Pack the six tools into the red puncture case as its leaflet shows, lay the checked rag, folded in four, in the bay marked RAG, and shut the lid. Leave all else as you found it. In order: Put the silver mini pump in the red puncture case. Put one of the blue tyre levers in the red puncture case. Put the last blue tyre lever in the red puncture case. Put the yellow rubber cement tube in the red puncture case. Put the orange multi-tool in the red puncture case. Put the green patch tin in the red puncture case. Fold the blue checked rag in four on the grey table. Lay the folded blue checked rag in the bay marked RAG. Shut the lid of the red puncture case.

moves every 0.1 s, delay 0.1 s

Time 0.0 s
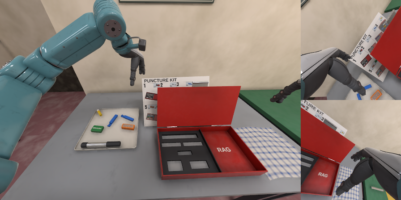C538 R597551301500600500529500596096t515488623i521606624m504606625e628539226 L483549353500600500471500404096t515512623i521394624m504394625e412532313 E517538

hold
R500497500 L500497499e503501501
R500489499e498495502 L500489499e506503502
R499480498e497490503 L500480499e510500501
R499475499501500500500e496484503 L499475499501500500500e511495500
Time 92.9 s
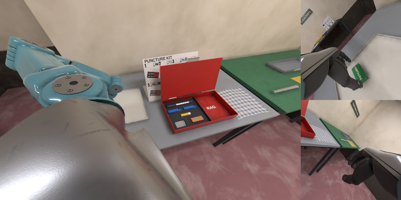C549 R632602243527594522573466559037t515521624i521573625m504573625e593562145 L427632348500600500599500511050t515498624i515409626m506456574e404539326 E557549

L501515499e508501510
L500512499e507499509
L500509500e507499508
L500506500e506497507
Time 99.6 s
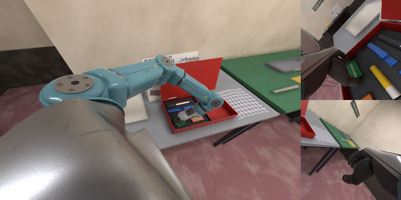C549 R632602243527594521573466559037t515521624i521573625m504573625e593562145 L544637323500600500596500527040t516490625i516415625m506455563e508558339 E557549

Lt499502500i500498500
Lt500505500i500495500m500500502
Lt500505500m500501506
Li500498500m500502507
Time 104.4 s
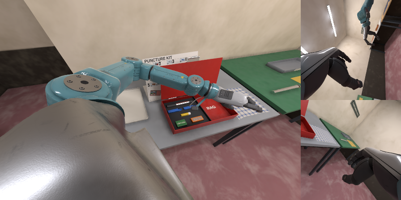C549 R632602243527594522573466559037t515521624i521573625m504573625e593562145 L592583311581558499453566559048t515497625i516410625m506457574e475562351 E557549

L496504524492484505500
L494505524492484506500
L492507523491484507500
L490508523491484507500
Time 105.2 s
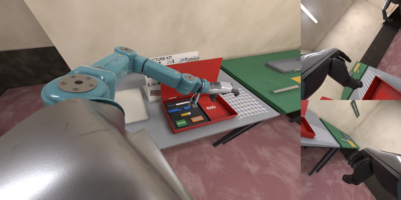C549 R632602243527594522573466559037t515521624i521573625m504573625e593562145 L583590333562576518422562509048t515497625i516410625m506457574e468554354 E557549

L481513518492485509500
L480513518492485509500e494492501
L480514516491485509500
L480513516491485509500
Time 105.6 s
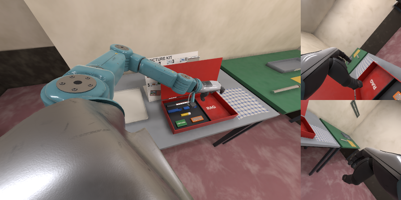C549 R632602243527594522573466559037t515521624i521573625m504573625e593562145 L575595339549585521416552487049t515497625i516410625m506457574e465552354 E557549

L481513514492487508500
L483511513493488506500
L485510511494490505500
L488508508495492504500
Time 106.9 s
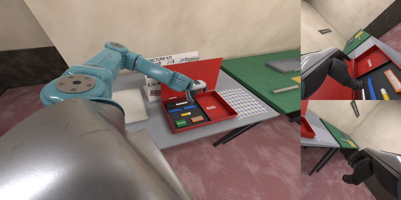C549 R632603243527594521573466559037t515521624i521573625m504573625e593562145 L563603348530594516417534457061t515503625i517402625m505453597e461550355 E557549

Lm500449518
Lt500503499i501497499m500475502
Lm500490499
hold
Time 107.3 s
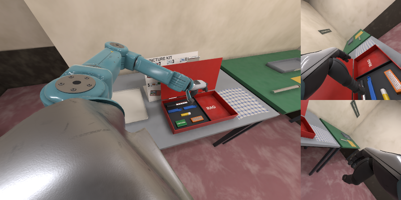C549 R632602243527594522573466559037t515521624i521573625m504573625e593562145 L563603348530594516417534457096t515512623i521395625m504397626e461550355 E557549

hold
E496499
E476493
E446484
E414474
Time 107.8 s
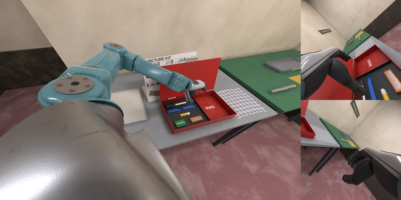C549 R632603246526594522571466561037t515521624i521573625m504573625e596563147 L560603349530594517418534455096t515512623i521396625m504394625e457551353 E555548

E393467
E390466
E406471
E438481
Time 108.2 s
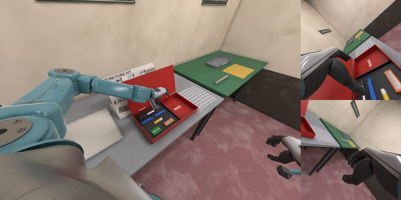C542 R614605297515594531541466584037t515521624i521573625m504573625e620565192 L507606363521594527443534426096t515512623i521396625m504394625e411553326 E532541

hold
hold
hold
hold
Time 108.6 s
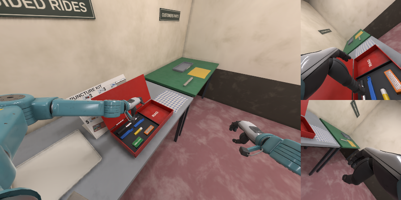C538 R597607319508594533523466591037t515521624i521573625m504573625e625567218 L479607361515594531459534415096t515512623i521396625m504394625e393555305 E520538

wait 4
B501499501
B502496504
B504492507
B507487511
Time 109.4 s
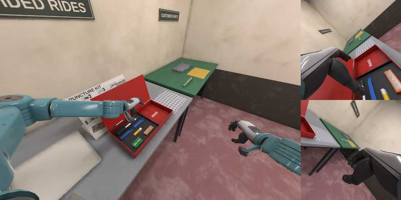C538 R597607320508594533522466591037t515521624i521573625m504573625e625567218 L478607361515594531460534415096t515512623i521396625m504394625e393555305 E519537

B510482516
B512478520
B514475523
B517471527
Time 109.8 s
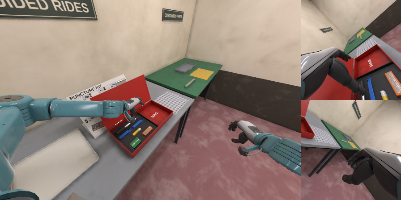C538 R597607320508594533522466591037t515521624i521573625m504573625e625567218 L478607361515594531460534415096t515512623i521396625m504394625e392555305 E519537

B519466531
B522463534
B524460537
B526456540
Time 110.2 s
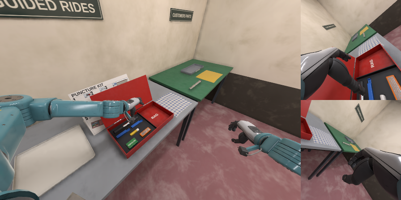C538 R596607320508594533522466591037t515521624i521573625m504573625e625567218 L478607361515594531460534415096t515512623i521396625m504394625e392555305 E519537

B527453543
B529450546
B531448549
B533446551
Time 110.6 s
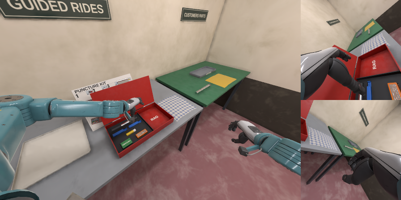C538 R597607320508594533522466591037t515521624i521573625m504573625e625567219 L478607361515594531460534415096t515512623i521396625m504394625e392555305 E519537

B534444552
B535442554
B536440556
B537439557
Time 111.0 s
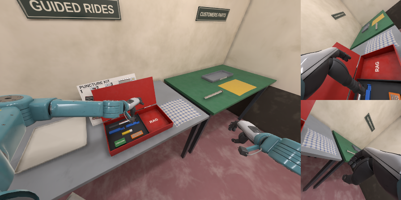C538 R596607320508594533522466591037t515521624i521573625m504573625e625567218 L478607361515594531460534415096t515512623i521396625m504394625e392555305 E519537

B537438557
B538438557
B538438558
B538438558
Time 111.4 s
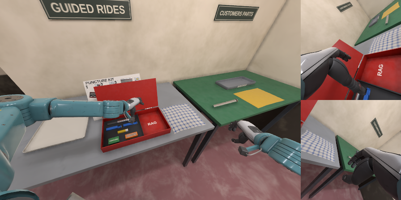C538 R596607320508594533522466591037t515521624i521573625m504573625e625567219 L478607361515594531460534415096t515512623i521396625m504394625e392555305 E519537

B538438558
B537439557
B536440557
B536441555
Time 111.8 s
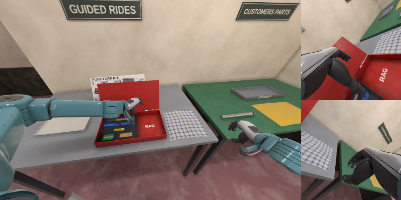C538 R596607320508594533522466591037t515521624i521573625m504573625e625567218 L478607361514594531460534415096t515512623i521396625m504394625e392555305 E519537

B535442554
B534444552
B532446550
B530448547
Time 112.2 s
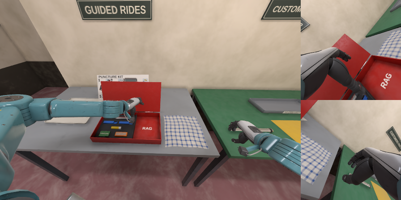C538 R596607320508594533522466591037t515521624i521573625m504573625e628567221 L478607361514594531460534415096t515512623i521396625m504394625e394555303 E519537

B529451545
B527454543
B525458540
B523461536
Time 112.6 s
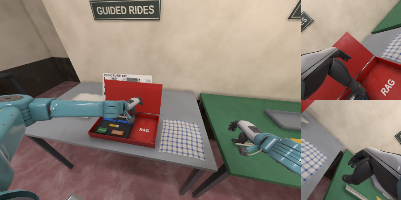C538 R596607320508594533522466591037t515521624i521573625m504573625e625567218 L478607361514594531460534415096t515512623i521396625m504394625e392555305 E519537

B521464533
B519467530
B516471526
B513476522
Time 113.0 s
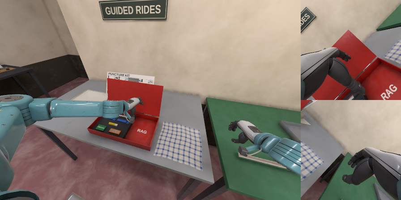C538 R596607320508594533522466591037t515521624i521573625m504573625e625567218 L478607361514594531460534415096t515512623i521396625m504394625e392555305 E519537

B511480519
B509484515
B507488510
B504493506
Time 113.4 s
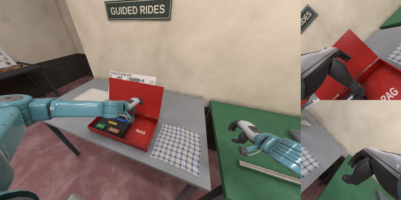C538 R596607320508594533522466591037t515521624i521573625m504573625e625567218 L478607361514594531460534415096t515512623i521396625m504394625e392555305 E519537

hold
hold
hold
hold
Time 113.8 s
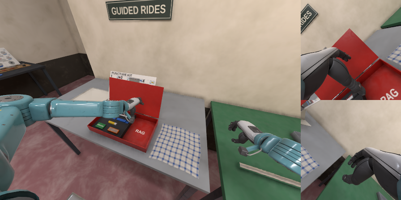C538 R597607320508594533522466591037t515521624i521573625m504573625e625567218 L478607361514594531460534415096t515512623i521396625m504394625e392555305 E519537

hold
hold
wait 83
R499500500t500499500i500501500m500502500 L501500499t500498501i500501500m500501500
R495500501497502501500t500496500i500504500m500504500 L507500496497500502500t500489501i500506500m500506500
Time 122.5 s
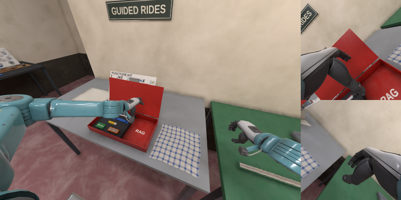C538 R596607320508594533522466591037t515521624i521573625m504573625e625567218 L478607361514594531460534415096t515512623i521396625m504394625e392555305 E519537

R489500501494503502500 L514500493493499503500t500483501i500511500m500512500
R482501501490504503500 L523501489490498504500m500512500
R477503501488506503500 L530504485488498506500t500488500i500510500m500512500
R472506501487506504500 L535507482486498506500t500488500i500512500m500512500
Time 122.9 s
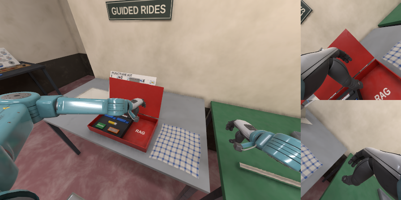C538 R592607320507597525527474593044t515517624i521577625m504576625e624568224 L484608358511597523460525412076t515497624i521407625m504405625e398554309 E519537

R468510501486506504500 L538511480486498506500t500488500i500512500m500512500e541501521
R466517501488506504500 L538516479489499505500t500495500i500510500m500512500e542503518
R465524501491505503500 L535522480493499503500t500497500i500505500m500505500e540509512
R467531500494503502500 L532528481496500501500t500502500i500501500m500501500e534516507
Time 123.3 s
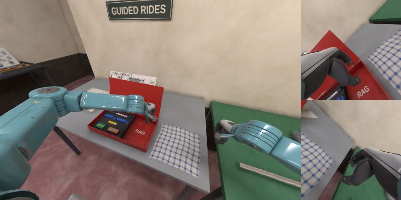C538 R579612319502600506536494593045t515517624i521577625m504576625e617572238 L499613349502600504461505408050t515485624i521420625m504419625e415555318 E519537

R471535499 L528532483t500495500i500503500m500501500e530520503
R478537498 L523534486500500500500t500499500i500501500m500502500e525521500
R484534499 L518532489t500495500i500504500
R489530500 L512529492t500501500i500499500
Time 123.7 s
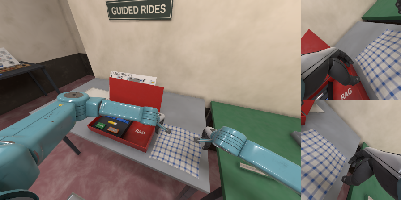C538 R566626319501600500539499592045t515517624i521577625m504576625e609580244 L511626342500600500461501408045t515483624i521424625m504422625e429563320 E519537

R493525500 L507525495t500501500i500499500
R497518500 L503519498t500501500
R499512500 L501513500
R500506500 L501506500
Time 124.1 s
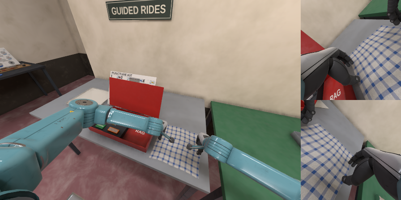C538 R563637319501600500539499592045t515517624i521577625m504576625e606585244 L515637339500600501461501408045t515483624i521423625m504423625e433570318 E519537

L500502500
hold
R500500500
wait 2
R500507501 L500507501
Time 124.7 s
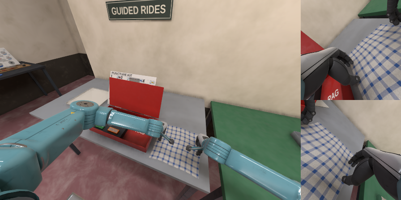C538 R563639319501600501539499592045t515517624i521577625m504576625e606585244 L515638339500600501461501408045t515483624i521423625m504423625e434571318 E519537

R501514502 L501514502
R501517502 L501517502
R501515501500500501500 L501515502e505504499
R500512500 L500512501
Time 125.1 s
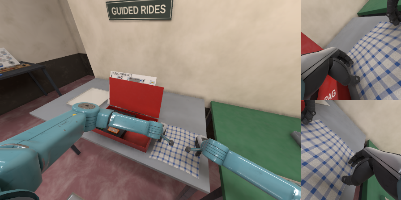C538 R563643320501600501539499592045t515517624i521577625m504576625e604587244 L515643340500600501461501408045t515483624i521423625m504423625e435573317 E519537

R501508500 L501508500
R500505500 L500505499
R500503500 L500503500
Rt500500501
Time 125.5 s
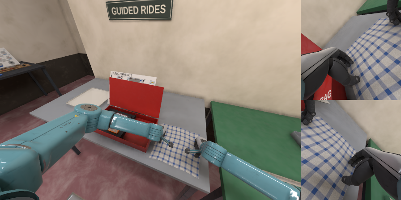C538 R563647320500600501539499592045t515517624i521577625m504576625e604588243 L515647340501600501461501408045t515483624i521423625m504423625e436574317 E519537

Rm500501501
hold
hold
R500504500501500499500t500506500i500496500m500495500e502496503 L500502500501500500500t500495500i500505500m500505500
R500504499502500499500e504490506
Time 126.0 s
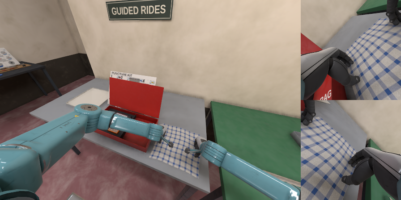C538 R563647320500600501539499592045t515517625i521577625m504576625e604588244 L515647340501600501461501408045t515483624i521423625m504423625e436574317 E519537

R501504499i500496500m500495500e504491504 Li500505500m500505500
R502504500499500500500t501506500i500496500m500495500e501496502 L500503501499500500500t501496500i500505500m500505500
R502504501497500501500t501506500i500496500m500495500 L500503501498500501500t501496500i500505500m500505500
R501504501497500501500i500496500m500495500 L500502501498500501500t501496500i500506500m500505500
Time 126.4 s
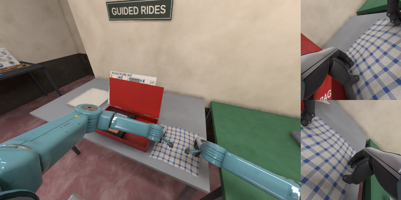C538 R563647320500600501539499592035t514521625i521571625m504569625e605584246 L516647340500600501461501408034t515479624i521430626m504430625e436574317 E519537

R501504500500500500500t501506499i500496500m500495500 Lt500496500i500506500m500505500
R500504499502500499500t500506499i500496500m500495500 L499503500501500500500t500496500i500505500m500505500
R500504498502500499500i500496500m500495500 L499503499502500499500t500496500i500506500m500505500
R500504499502500499500t500504500i500496500m500495500 L499503499502500499500t500495500i500506500m500505500
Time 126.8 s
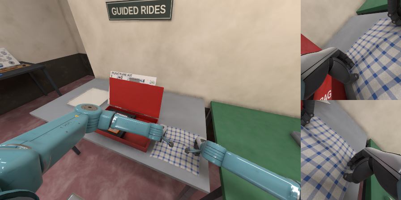C538 R563647320500600501539499592023t515526624i521566625m504563625e605584246 L516647340500600501461501408023t515475624i521436626m504436625e436574317 E519537

Ri500496500m500495500 L499503500500500500500t500495500i500506500m500505500
R501504500498500500500t501503500i500496500m500495500 L499503501498500501500t500495500i500506500m500505500
R502504500497501501500t501504500i500496500m500495500 L499503502498500501500t500495500i500506500m500505500
R502504500498501501500t500504500i500496500m500495500 L500503501498500501500t500495500i500506500m500505500
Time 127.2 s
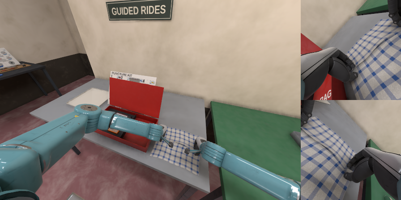C538 R563647320500600500539500592015t515529624i521561625m504557625e605584246 L516647340501600500461501408012t515470624i521444626m504442625e436574317 E519537

Rt500504500i500496500m500496500 L499503500499500501500t500495500i500506499m500505500
R500504499501500499500t500505500i500496500m500496500 L499503499501500500500t500495500i500507499m500505500
R500504499502500498500t500505500i500496500m500496500 L499503499502500499500t500494500m500505500
R500504499502500498500t500505500i500496500m500496500 L499503499502500499500t500498500m500505500
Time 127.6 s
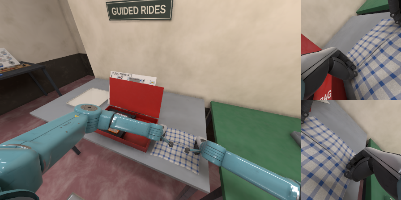C538 R563647320500600501539499592006t515533624i521556625m504552625e605584246 L516647340501600501461501408003t515466625i521449626m504448625e436574317 E519537

R501504499500500500500t501505500i500495500m500495500 L499503500500500500500t500496499i500502499m500501500
Rt501506500i500495500 Lt501484495i499510496m500504497
R502504500499500500500t501503500i500495500 L499504501499500501500t503472489i498518492m500508495
R501504500499500500500t501502499i500494498m500499499 L499503501499500501500t504465484i497524489m501511494
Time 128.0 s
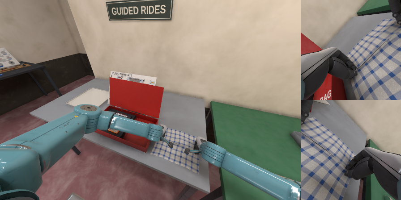C538 R563646320500600502539498592000t515535625i521552626m504549626e605585246 L515647340501600501461502408000t515464625i522449626m504450625e435575317 E519537

R501501499t502515495i499491496m500494497 L499499500
R501496499t503527489i498485493m501491495 L499495500i498524488
R501490499t505537483i498481490m501488493 L499490500
R501486500 L499486500
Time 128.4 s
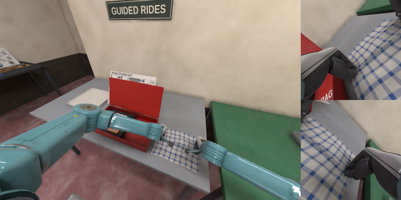C538 R563645320500600501539499592000t514535625i522546624m504547625e605584245 L515645340501600500461501408000t516464625i521450626m508451625e435574316 E519537

R501488500 L500488500
R500491499m500488493 L500492500
L499495500
L499498500
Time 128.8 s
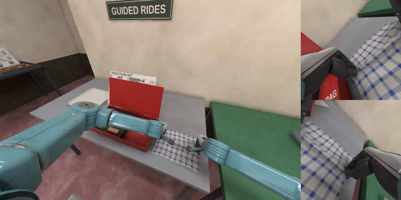C538 R563641319500600501539499592000t514537625i521548625m504548626e607582246 L515641340501600500461501408000t516464625i521450626m508451625e434572317 E519537

hold
hold
hold
hold
R500489499 L499489499e499492503
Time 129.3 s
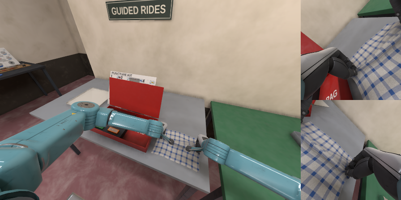C538 R563641319500600501539499592000t514537625i521548625m503547625e607582246 L515640340501600500461501408000t516464625i521450626m508451625e434572317 E519537

R499477497 L498477496e497486505
R497466492 L497466492e494483505
R495461487 L495461487e492482505
R492460480499500500500 L491461481e491482504
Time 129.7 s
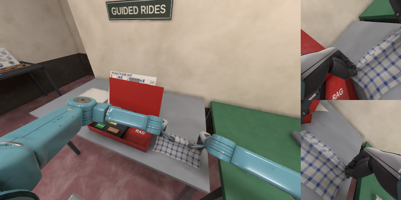C538 R562630317500600501539499592000t514537625i521548625m503547625e609579246 L514629337501600501461501408000t516464625i521450626m508451625e433567319 E519537

R489464474 L489465474
R488473470 L487473470
R487483468 L486483467
R488492471 L488493471
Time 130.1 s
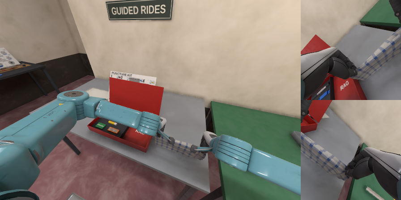C538 R557616306500600501539499592000t514537625i521548625m503547625e612574246 L509616326501600501461501408000t516464625i521450626m508451625e428561320 E519537

R491500479499500499500e500499501 L491501479500499501500
R500509499e501494503 L499509499
R509515520 L508515520
R515521533 L514521534e507502501
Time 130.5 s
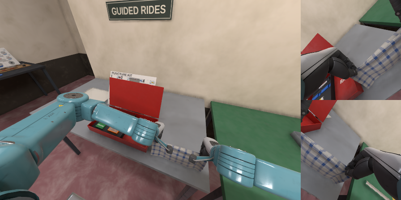C538 R555617301501600500539499592000t514537625i521548625m503547625e612574246 L507617321500600501462501408000t516464625i521450626m508451625e427562320 E519537

R517525539 L517524539e510503501
R517528540 L517527541e512507500
R517529540 L516529540e515510499
R517531538 L515531539e517512498
